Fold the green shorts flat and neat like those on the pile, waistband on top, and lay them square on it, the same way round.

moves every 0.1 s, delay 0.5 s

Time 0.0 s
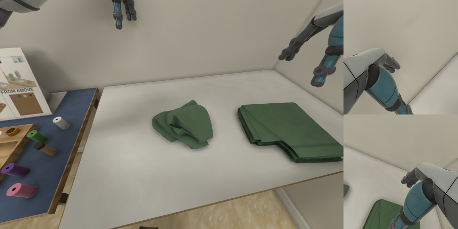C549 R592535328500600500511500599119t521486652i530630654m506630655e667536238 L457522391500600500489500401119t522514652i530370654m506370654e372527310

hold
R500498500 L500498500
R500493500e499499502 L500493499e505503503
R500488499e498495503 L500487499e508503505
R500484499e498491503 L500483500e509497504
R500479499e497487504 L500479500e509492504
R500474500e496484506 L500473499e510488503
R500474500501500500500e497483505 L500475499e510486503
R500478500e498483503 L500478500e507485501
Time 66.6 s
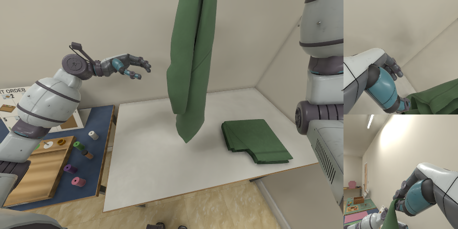C549 R522482347420557482443437553000t521545654i535561655m505560653e621567305 L469562367592521466465500406061t521483653i530402654m506401655e359601270

R500500500500509500500 L502498496500497499500
R500500501500509500500 L502498496500498498500
R501499500500509500500 L502498496499498498500
R500499500500509500500 L502497496499497499500
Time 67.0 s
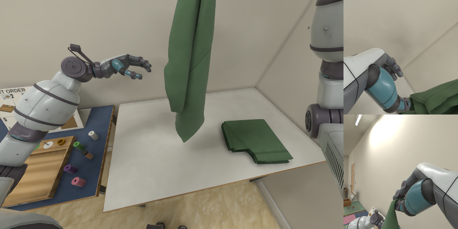C549 R522482348418557493451437560000t521545654i535561655m505560653e626566301 L470561366593519469469500405061t521483653i530402654m506401655e358601268

R500500500500509500500 L502497496500497499500
R500500500500508500500 L502498496500498498500
R500499500500507500500 L502499496500498499500e495496495
R500499500501506500500 L502498498499498499500
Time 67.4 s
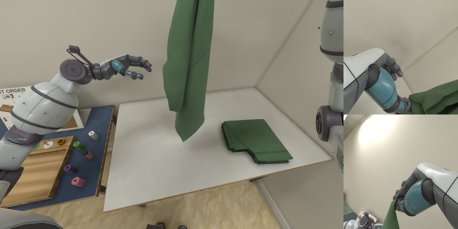C549 R522482348418557504459437566000t521545654i535561654m505560653e630564298 L471560364595516473472500404061t521483653i530402654m506401655e356601265

R501499500501505500500 L501498498
R500500500500503500500 L501500498500499499500
R500500500499502500500
hold
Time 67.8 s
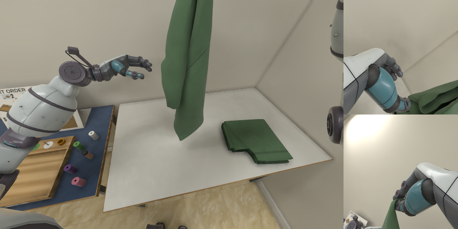C549 R522482349419557514468437571000t521545654i535561654m505560653e634562295 L472559363596515476476500403061t521483653i530402654m506401655e354599263

R500499500
hold
hold
hold
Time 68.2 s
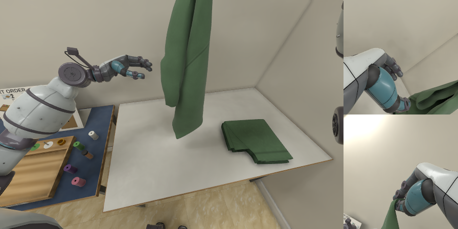C549 R522482349420557518471437572000t520545654i535561654m505561653e635561294 L472559362597514478478500403061t521483653i530402654m506401655e354599262

hold
hold
hold
hold
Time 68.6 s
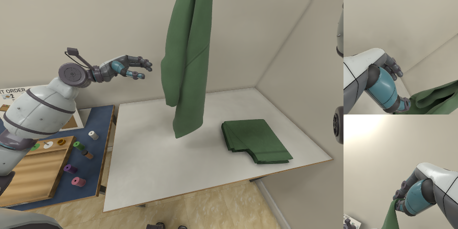C549 R522482349420557518472437573000t520545654i535561654m505561653e635561294 L472559362597514478478500403061t521483653i530402654m506401655e354599262

hold
hold
hold
hold
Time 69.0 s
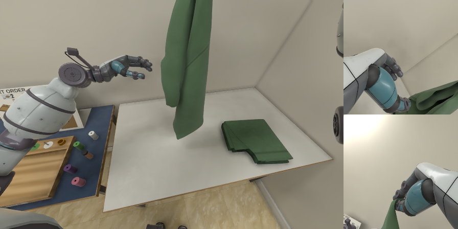C549 R522482349420557518472437573000t520545654i535561654m505561653e635561294 L472559362597514478478500403061t521483653i530402654m506401655e354599262

hold
hold
hold
hold
